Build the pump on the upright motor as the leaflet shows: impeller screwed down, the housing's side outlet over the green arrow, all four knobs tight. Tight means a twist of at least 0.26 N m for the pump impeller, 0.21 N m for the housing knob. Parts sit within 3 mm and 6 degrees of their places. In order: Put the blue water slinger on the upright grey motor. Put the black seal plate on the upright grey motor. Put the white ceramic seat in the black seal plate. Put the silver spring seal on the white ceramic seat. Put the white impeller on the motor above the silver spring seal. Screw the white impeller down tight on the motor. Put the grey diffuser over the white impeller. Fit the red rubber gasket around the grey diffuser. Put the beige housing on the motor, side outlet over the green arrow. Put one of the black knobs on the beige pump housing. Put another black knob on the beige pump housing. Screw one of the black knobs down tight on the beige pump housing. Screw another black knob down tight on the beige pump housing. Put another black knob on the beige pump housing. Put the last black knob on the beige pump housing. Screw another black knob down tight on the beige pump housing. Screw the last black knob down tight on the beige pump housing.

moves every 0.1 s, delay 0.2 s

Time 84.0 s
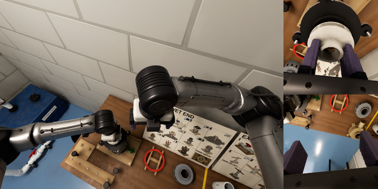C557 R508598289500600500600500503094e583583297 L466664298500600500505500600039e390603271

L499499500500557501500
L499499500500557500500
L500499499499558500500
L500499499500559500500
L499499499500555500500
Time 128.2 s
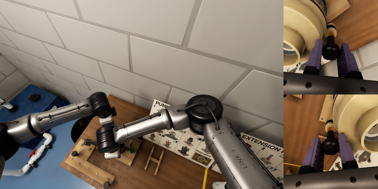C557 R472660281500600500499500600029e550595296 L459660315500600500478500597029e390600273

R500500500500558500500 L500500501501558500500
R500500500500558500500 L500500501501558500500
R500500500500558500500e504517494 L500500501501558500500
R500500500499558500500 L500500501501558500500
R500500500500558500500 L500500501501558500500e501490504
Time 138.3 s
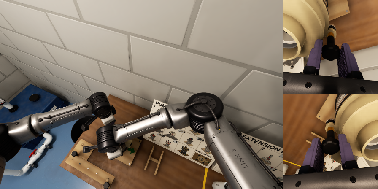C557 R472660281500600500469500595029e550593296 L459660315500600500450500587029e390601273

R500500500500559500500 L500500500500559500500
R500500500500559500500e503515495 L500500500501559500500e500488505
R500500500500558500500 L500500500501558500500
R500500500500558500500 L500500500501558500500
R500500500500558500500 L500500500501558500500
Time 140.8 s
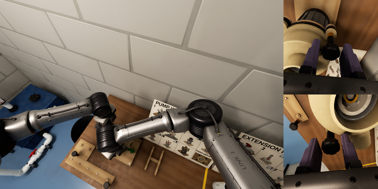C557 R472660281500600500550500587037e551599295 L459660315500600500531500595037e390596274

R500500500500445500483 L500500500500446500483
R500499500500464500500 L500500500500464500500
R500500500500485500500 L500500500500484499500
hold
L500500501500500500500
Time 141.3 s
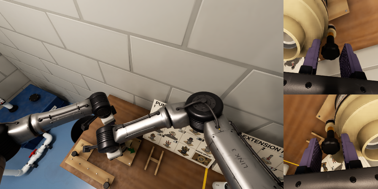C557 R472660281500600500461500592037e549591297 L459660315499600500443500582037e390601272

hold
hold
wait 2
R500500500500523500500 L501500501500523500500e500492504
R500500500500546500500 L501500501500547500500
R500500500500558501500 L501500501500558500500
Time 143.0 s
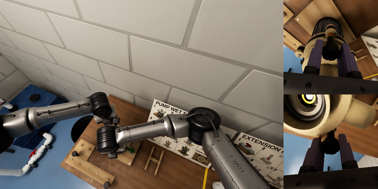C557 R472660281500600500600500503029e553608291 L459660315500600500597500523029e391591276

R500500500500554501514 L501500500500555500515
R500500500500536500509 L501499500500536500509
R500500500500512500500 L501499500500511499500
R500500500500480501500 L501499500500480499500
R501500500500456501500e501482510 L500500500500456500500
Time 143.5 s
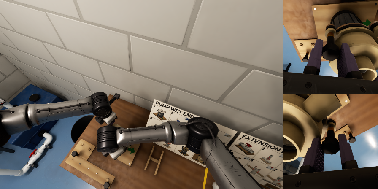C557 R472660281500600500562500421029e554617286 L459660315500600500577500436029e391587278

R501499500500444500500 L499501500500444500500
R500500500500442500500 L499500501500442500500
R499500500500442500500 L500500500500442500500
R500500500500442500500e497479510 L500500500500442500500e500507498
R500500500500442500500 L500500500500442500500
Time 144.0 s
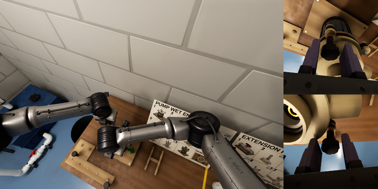C557 R472660281500600500598500480038e554610290 L459660315501600500600499500038e391591277

R500500500500442500500 L500500500500442500500
R500500500500442500500 L500500499499442500500
R501500500500442500500e496482506 L500500500500442500500
R500500500500442500500 L500500501500442500500
R500499500500442500500 L500500500500442500500e500507497
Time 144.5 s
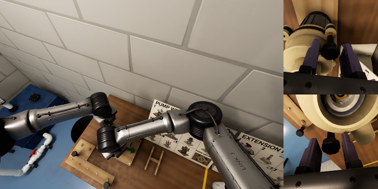C557 R472660281499600500567500574038e552601294 L459660315500600500550500587038e390595275

R500499500500442500500 L500501499500442500500
R500500500500446500482 L500500500500446500482
R500500500500464500500 L500500500500464500500
R500501500500488500500 L500500500500488500500
R500500500500520500500e501501500 L500501500500520500500
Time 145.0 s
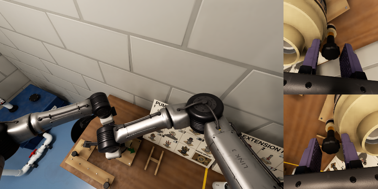C557 R472660281500600499471500596038e550593296 L459660315500600500452500588038e390600273

R500500500500544500500 L500501500500544500500
R500500500500556500500 L500500500500556500500
R500500500500558500500 L500500500500558500500e500487505
R500500500500558500500 L500500501500558500500
R500500500500558500500 L500500501500558500500
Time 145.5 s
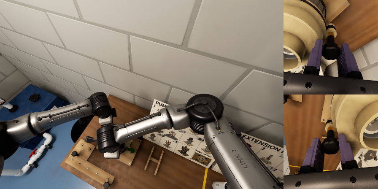C557 R472660281500600500509500600029e551595296 L459660315500600500488500599029e390599274

R500500500500559500500e504516495 L500500501500558500500
R500500500500558500500 L500500501500558500500
R500500500500558500500 L500500501501558500500
R500500500500558500500 L500500501501559500500e501489504
R500500500500558500500 L500500502501558500500
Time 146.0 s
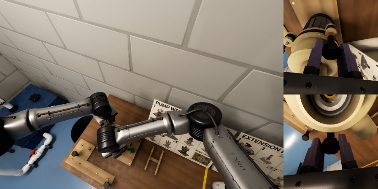C557 R472660281500600500590500543029e552603293 L459660315500600500580500561029e390593276

R500500500500559501500e503518491 L501500502501558500500
R500500500500558501500 L501500502501558500500
R500500500500554501515 L501500502501555500515
R500500500500536501509 L501500502501536500508
R500499500500512501500 L501500501501512500500
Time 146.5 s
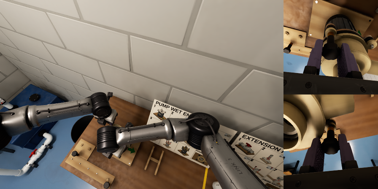C557 R472660281500600500582500443029e554614288 L459660315500600500592500462029e391589277

R500499500500480500500e501491506 L501500501500481500500
R500500500500456500500 L501500500500456500500e499505498
R500500501500444501500 L500500501500444500500
R500500500500442501500 L500500500500442500500
R501500500500442500500e499479510 L500500499500442500500e498507497
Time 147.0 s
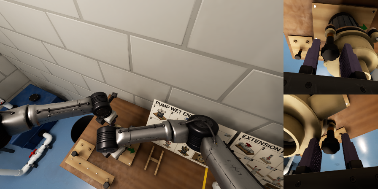C557 R472660281500600500581500442038e553614288 L459660316500600500592500460037e391589277

R500500500500442500500 L500500499500442500500
R500499501500442500500 L500500501500442500500
R500500500500442500500 L500500500500442500500
R500500499500442500500e496481507 L500500500500442500500e499507497
R500500500500442500500 L500500500500442500500
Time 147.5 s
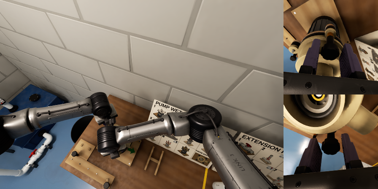C557 R472660281499600500591501541038e553604293 L459660316500600500581500559037e391593276

R500499500500442500500 L500500500500442500500
R500500500500442500500 L500500500500442500500
R500500500500442500500e494484504 L500500500500442500500
R500500500500446500482 L500500500500446500483
R500500501500464500500 L500501500500464500500
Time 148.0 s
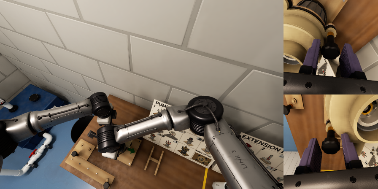C557 R472660281499600499510501599038e551595296 L459660315500600500490500599037e390598274

R500501500500488500500 L500501500500488500500
R500500500500520500500 L500500500500519500500e500493503
R500500500500544500500 L500500500500544500500
R500499500500556500500 L500499500500556500500
R500499500500558500500e504512497 L500499500500558500500
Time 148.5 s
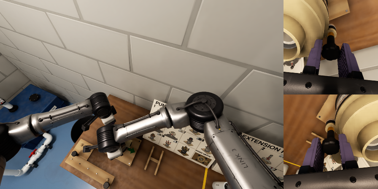C557 R472661281500600499470501595029e550592296 L459661315500600500451500587030e391600273

R500499500500558500500 L500499501500558500500
R500499500500558500500 L500499501500558500500
R500499500500558500500 L500499501500558500500e501488505
R500499500500559500500 L500499501500559500500
R500499500499558500500e503517493 L500499501500558500500
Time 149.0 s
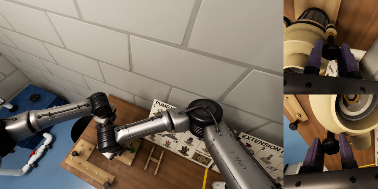C557 R472660281499600500565500576029e552600294 L459660315500600500548500588029e390595275

R500499500499558500500 L500499501501557500500
R500499500500558500500 L500499501501558500500
R500499500500558500500e502518491 L501499501501559500500
R500499500500558500500 L501499502500558500500
R500499500499555500515 L501499501500555500514
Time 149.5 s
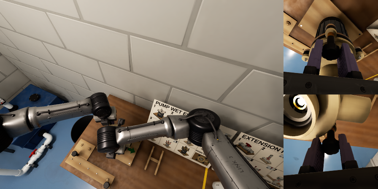C557 R472661281500600500598500481029e553610290 L459661315500600500600500502029e391591277

R500499500499536500508 L501499501501536500508e501492503
R500499500500515500500 L501499501501516500500
L500500501500504500500
hold
hold
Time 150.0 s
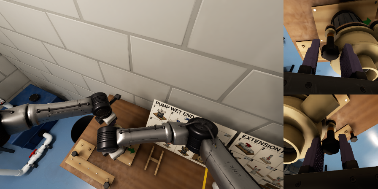C557 R472661281500600500560500420034e554617286 L459660315500600501575500434043e391587278

hold
hold
hold
R500500500499477501500e501489507 L500499499500476500500
R501500500499454501500 L500499499500453500500
R501499501500443500500 L500500500500443500500
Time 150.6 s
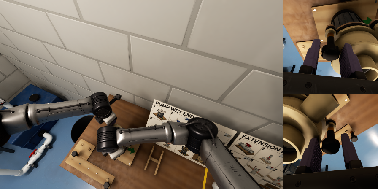C557 R472660281500600500562500421037e554617286 L459660316500600500576500435037e391587278

R500500500500442500500 L500500500500442500500
R499500500500443500500e497479510 L500501499500442500500e499507497
R500500500500442500500 L500500500500442500500
R501499500500442500500 L500500501500442500500
R501500500500442500500 L500500500500442500500
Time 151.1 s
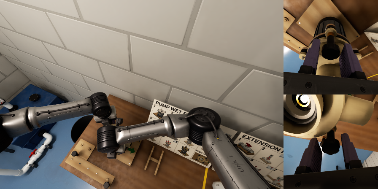C557 R472660281500600500599500511037e553607291 L459660315500600500595500532037e391591276

R500500500500442500500e496480507 L500500499500441500500
R500500500500442500500 L500500500500442500500
R500499500500442500500 L500500501500442500500e500507497
R500500500500442500500 L501500500500442500500
R500500500500442500500 L500500500500442500500
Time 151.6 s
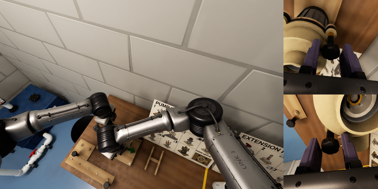C557 R473660281500600500541500591037e551598295 L459660315500600500521500598037e390596274

R500500500500446500483 L500500500500446500483
R500500500500464500500 L500500500500464499500
R500500500500488500500 L500500500500488500500
R500500500500519500500 L500501500500519500500
R500500500500544500500e502508498 L500500500500544500500e500489505
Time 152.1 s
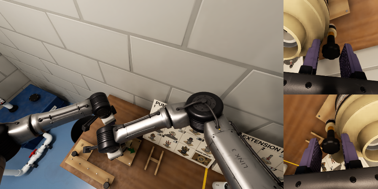C557 R473661281500600500460500592037e549592297 L459660315500600500441500581037e390601272

R500500500500556500500 L500500500500556500500
R500500500500558500500 L500500500500558500500
R500500500500558500500 L500500500500558500500
R500500500500558500500e504516495 L500500500500558500500
R500500500500558500500 L500500500501558500500
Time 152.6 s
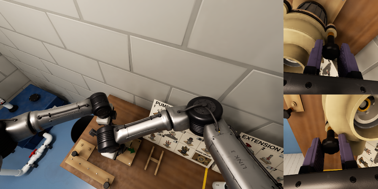C557 R472660281500600500540500592029e551597295 L459660315500600500519500598029e390597274

R500500500500558500500 L500500500501558500500e501488505
R500500500499558500500 L500500500501558500500
R500500500499558500500e503516493 L500500500501559500500
R500500501500558500500 L500500501500558500500
R501500501500558500500 L500500501500558500500
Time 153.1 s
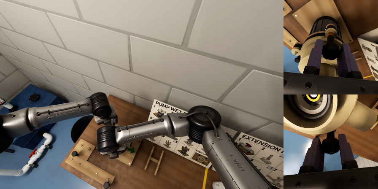C557 R472660281500600499599500512029e553606292 L459660315500600500594500533029e391592276

R501500501500558500500 L501500500500558500500
R500500501500555500514e501518491 L501500500500555500515
R501500501500537500509 L501500500500536500508
R501500500500512500500 L501500500500512500500
R501500500500480500500 L500500501500481500500e499500499
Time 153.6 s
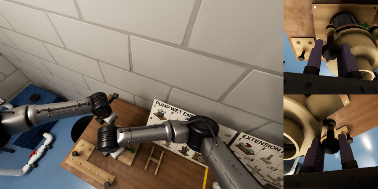C557 R472660281500600499564500423029e554615287 L459660315500600500579500439029e391588278

R501500500500456500500 L500500501500456500500
R500500500500444500500 L500500501500444500500
R499500500500442500500 L500500500500442500500
R499499500500442500500e497478510 L500500499500442500500e498506497
R500500500500442500500 L500500500500442500500
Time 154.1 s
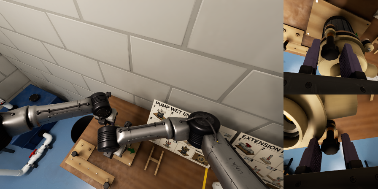C557 R473661281500600499595500469038e554612289 L459661315500600500600500490037e391590277

R500500500500442500500 L500500501500442500500
R501500500500442500500 L500500500500442500500
R500499500500442500500e496481507 L500500499500442500500
R500500500500442500500 L500500500500442500500
R500500500500442500500 L500500500500442500500e500508497
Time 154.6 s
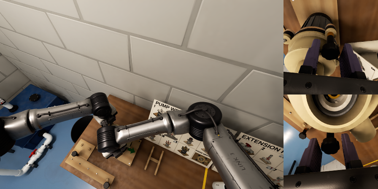C557 R473661281500600500574500567038e552602294 L459661315500600500558499581037e390594275

R500500499500442500500 L500500500500442500500
R500499500500442500500 L500500500500442500500
R500500500500446500482e495484504 L500500500500446500483
R500500501500464500500 L500500500500464500500
R500500501500488500500 L500500500500488500500
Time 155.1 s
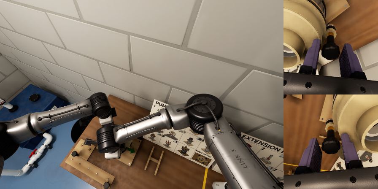C557 R472660281500600500480500598038e550594296 L459660315500600501459499591037e390599273

R500501500500518500500 L500501500500518500500e500493503
R500501500500542500500 L500501500500542500500
R500500500500554500500 L500501500500554500500
R500500500500557500500 L500501500500556500500
R500500500500557500500e504515496 L500501500500556500500
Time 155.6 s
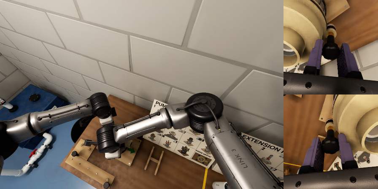C557 R473660281500600500496500600029e550593296 L459660315500600501475499597029e390599273

R500500500500556500500 L500501500500557500500
R500500500500556500500 L500501500500557500500
R500500501499557500500e504516494 L500501500500557500500e501489504
R500500501500557500500 L500501500500556500500
R500501501500557500500 L500500500501556500500
